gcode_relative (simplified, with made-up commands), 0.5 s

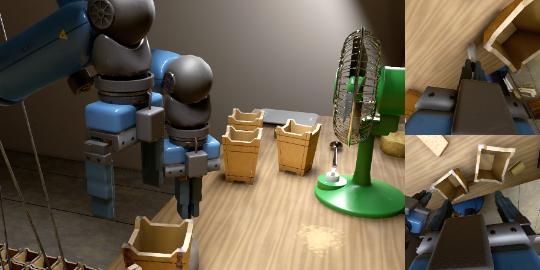R 609 -192 1100, 0 0 -100, 0 -100 0, 94. L 597 -19 990, 0 0 -100, -64 -77 0, 9. Camera 933 -610 1356, -44 84 -32, 88 47 1

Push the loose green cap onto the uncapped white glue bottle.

T1 G91 G1 X0.0 Y-0.1 Z0.0
T2 G91 G1 X-0.2 Y0.6 Z-26.5 A0.0 B0.0 C0.0 S0.4
